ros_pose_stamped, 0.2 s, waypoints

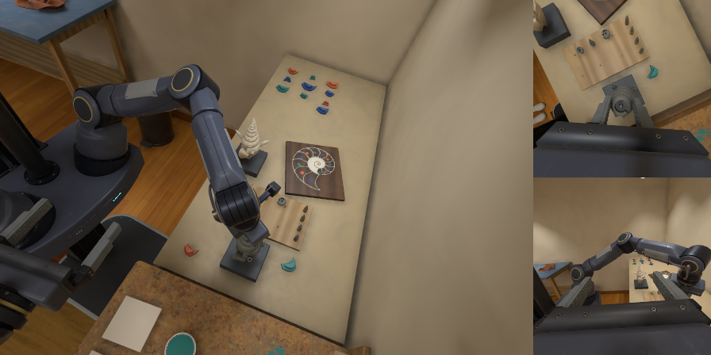R 402 -122 440, -19 98 -7, 98 19 -2, 110. L 611 119 201, 7 32 -94, 91 -41 -7, 39. Base. Camera 712 -205 875, -17 58 -79, 88 45 14
right_pose: {position: {x: 0.4023, y: -0.1224, z: 0.4404}, orientation: {x: -0.469, y: -0.561, z: -0.429, w: 0.531}}
right_gripper: {position: 0.1100}
left_pose: {position: {x: 0.6108, y: 0.1188, z: 0.2013}, orientation: {x: -0.830, y: -0.532, z: -0.119, w: 0.117}}
left_gripper: {position: 0.0385}
base: {forward: 0.0000, left: 0.0000, turn_left: 0.000}

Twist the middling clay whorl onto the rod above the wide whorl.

right_pose: {position: {x: 0.4023, y: -0.1223, z: 0.4404}, orientation: {x: -0.469, y: -0.561, z: -0.429, w: 0.530}}
left_pose: {position: {x: 0.6106, y: 0.1187, z: 0.1825}, orientation: {x: -0.842, y: -0.513, z: -0.121, w: 0.115}}
left_gripper: {position: 0.0327}
base: {forward: -0.0001, left: 0.0000, turn_left: 0.000}
